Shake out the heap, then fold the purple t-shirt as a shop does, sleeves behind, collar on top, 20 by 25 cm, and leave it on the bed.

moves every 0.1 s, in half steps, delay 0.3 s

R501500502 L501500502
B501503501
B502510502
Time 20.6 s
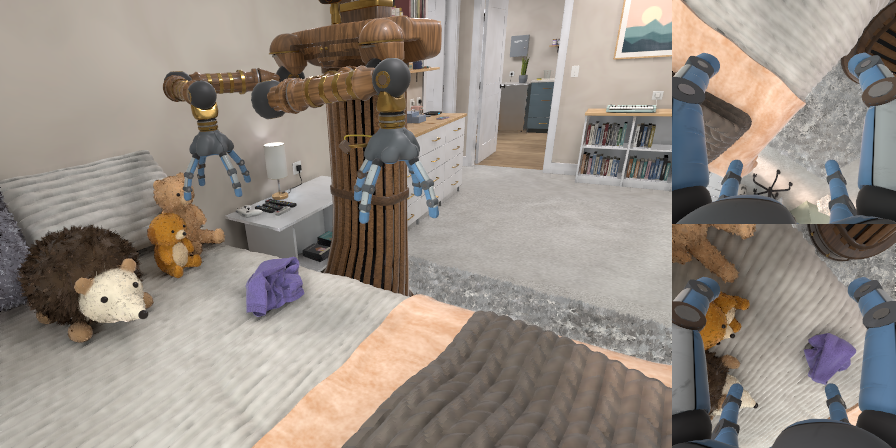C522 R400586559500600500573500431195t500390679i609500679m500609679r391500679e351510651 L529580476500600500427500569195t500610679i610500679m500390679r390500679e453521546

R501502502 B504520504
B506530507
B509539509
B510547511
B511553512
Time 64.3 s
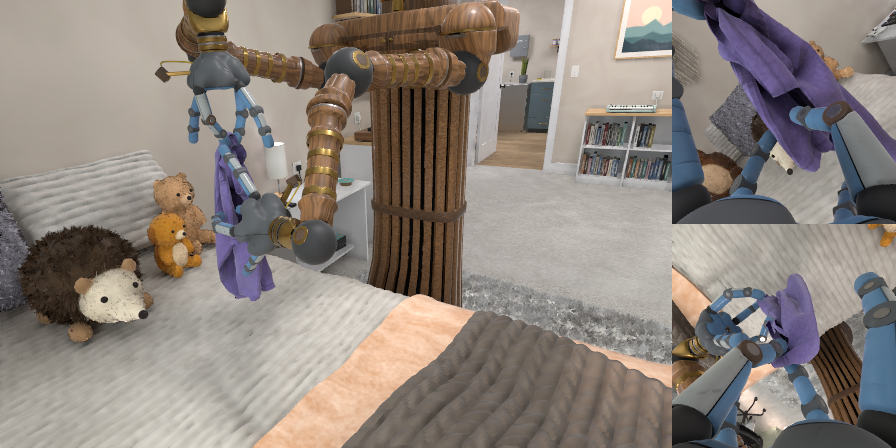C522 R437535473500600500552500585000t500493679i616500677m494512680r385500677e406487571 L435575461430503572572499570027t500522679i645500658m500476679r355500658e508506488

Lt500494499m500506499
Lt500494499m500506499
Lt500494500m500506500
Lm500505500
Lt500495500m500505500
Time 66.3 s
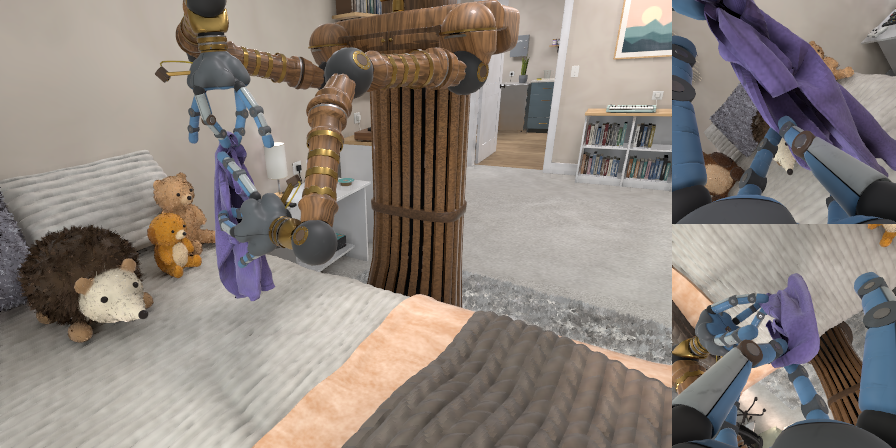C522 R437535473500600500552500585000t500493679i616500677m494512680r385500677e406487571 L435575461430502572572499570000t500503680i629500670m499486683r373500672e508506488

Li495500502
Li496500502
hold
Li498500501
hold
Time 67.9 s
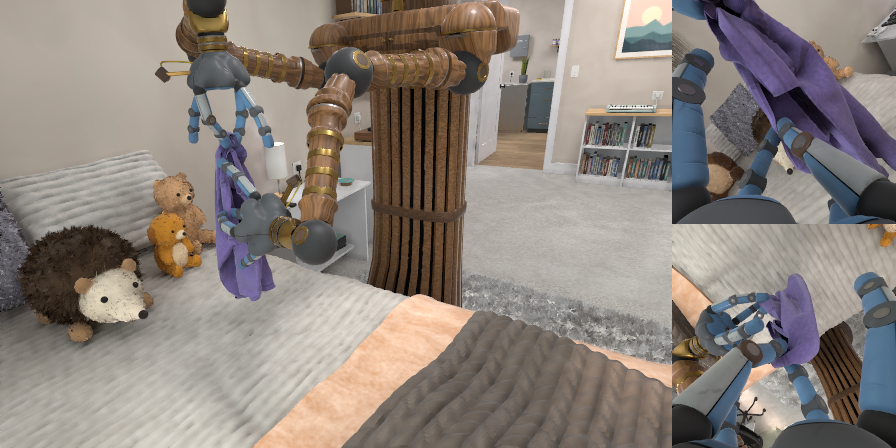C522 R437535473500600500552500585000t500493679i616500677m494512680r385500677e406487571 L435575461430502572572499570000t500501679i616500677m498484684r371500671e508506488

hold
hold
hold
hold
hold
hold
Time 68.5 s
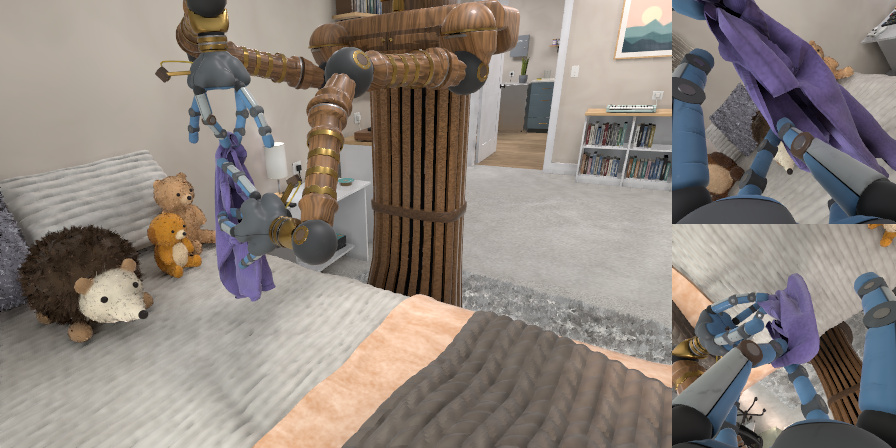C522 R437535473500600500552500585000t500493679i616500677m494512680r385500677e406486571 L435575461430503572572499570000t500500679i616500677m498484684r371500671e508506488

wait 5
L506498498497500499500
L511494495496498498500
L516492494495494496500
L519490492494494494500
L522488490492492491500
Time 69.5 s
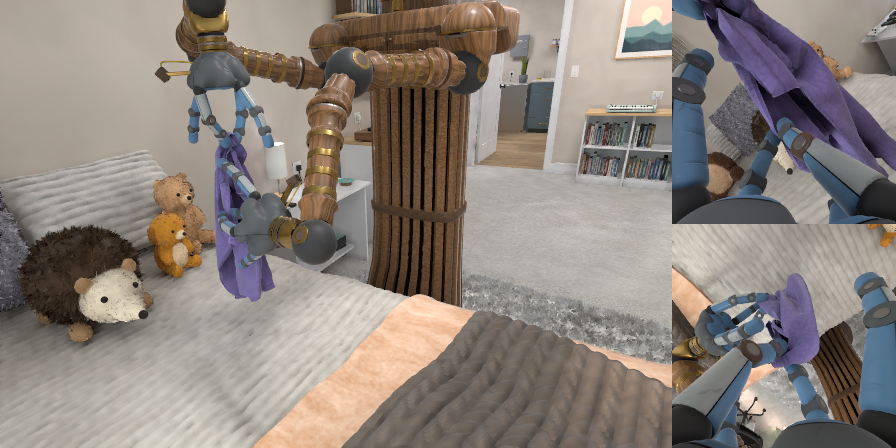C522 R437535473500600500552500585000t500493679i616500677m494512680r385500677e406487571 L436575461430503572572500570000t500500679i616500677m498484684r371500671e508506488

L524486486492492491500
L524486486492492491500
L524486486491492489500
L524486486491492489500
L524486486490492492500
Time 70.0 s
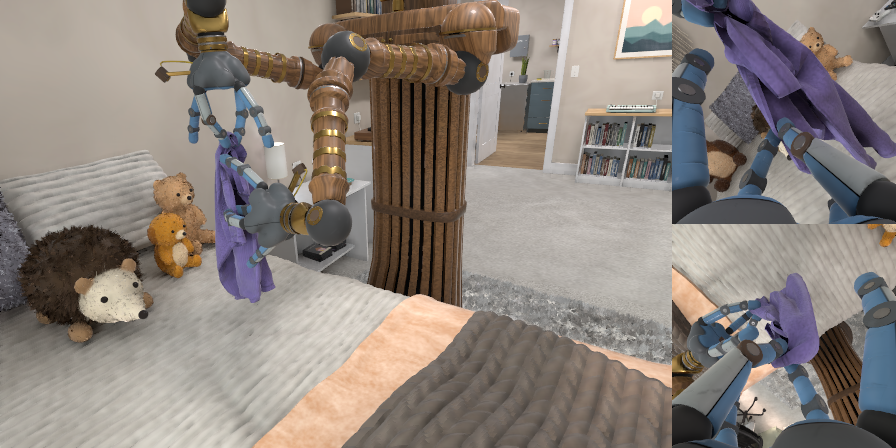C522 R437535473500600500552500585000t500493679i616500677m494512680r385500677e406486571 L440572457426512566567500575000t500500679i616500677m498484683r371500671e507497491

L524488489491492494500
L521488491493494493500
L514492493494496494500t500470478
L511494495495496496500t500471479
hold
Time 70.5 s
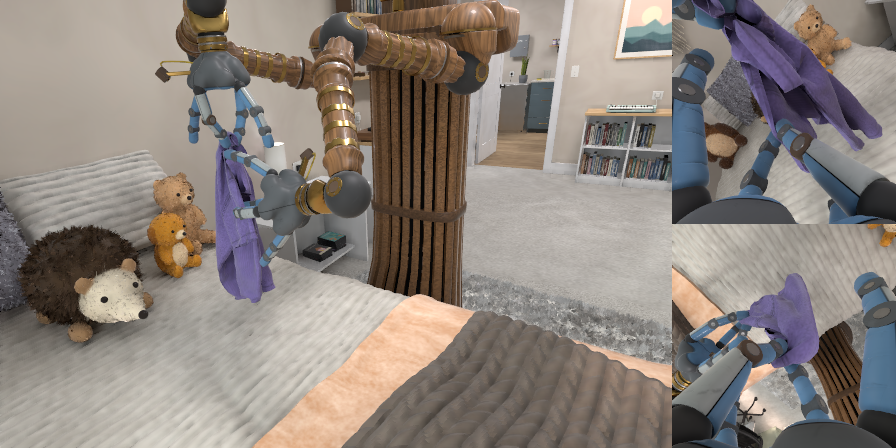C522 R437535473500600500552500585000t500493679i616500677m494512680r385500677e406487571 L447569453422524558560501580000t500498678i616500677m495484684r371500671e506488495

L503500501
hold
hold
hold
hold
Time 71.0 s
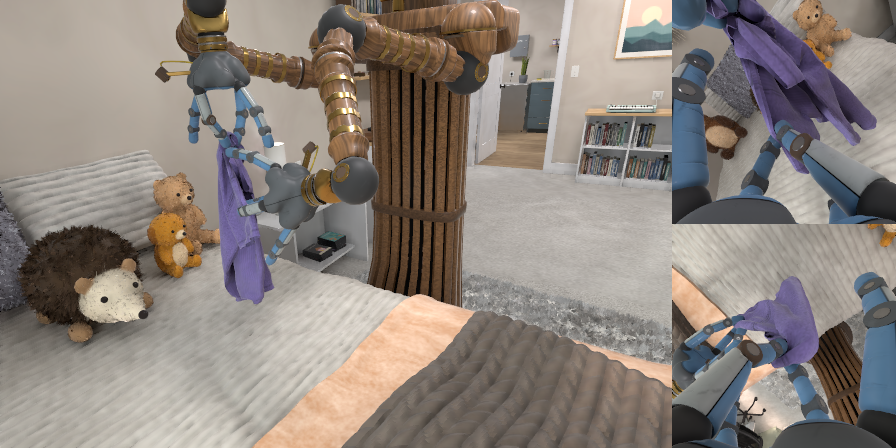C522 R437535473500600500552500585000t500493679i616500677m494512680r385500677e406487571 L449567452421529555557502582000t500497677i616500677m493484683r371500671e505485497

hold
hold
hold
hold
hold
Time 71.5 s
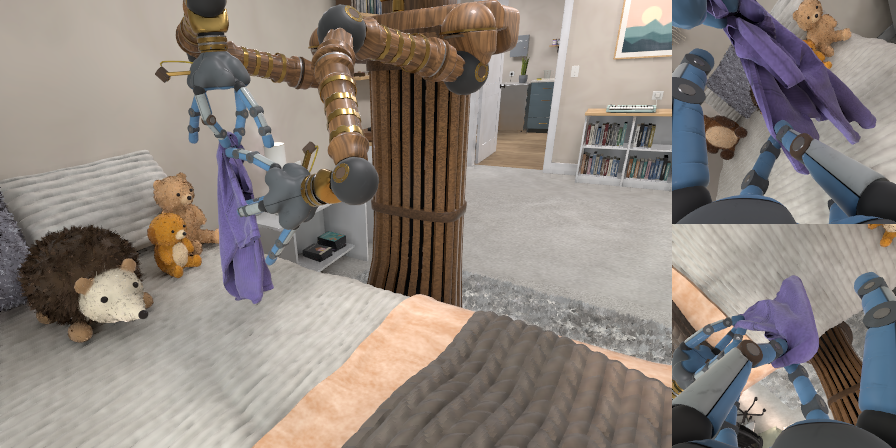C522 R437535473500600500552500585000t500493679i616500677m494512680r385500677e406487571 L449567452421529555558502582000t500496677i616500677m492484683r371500671e505485497

hold
hold
hold
hold
hold
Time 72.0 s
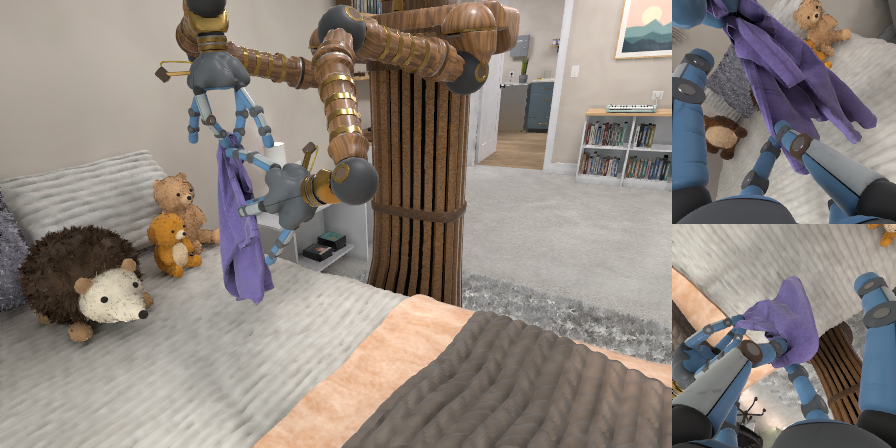C522 R437535473500600500552500585000t500493679i616500677m494512680r385500677e406487571 L448568451421529555558502582000t500496677i616500677m492484683r371500671e505485497

hold
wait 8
Rt500528479i502500499m506459467r498500499
Rt500510490i513500493m506479483r488500494
Rt500485498i522500487m506507496r481500489
Rt500476500i522500486m506520499r476500486
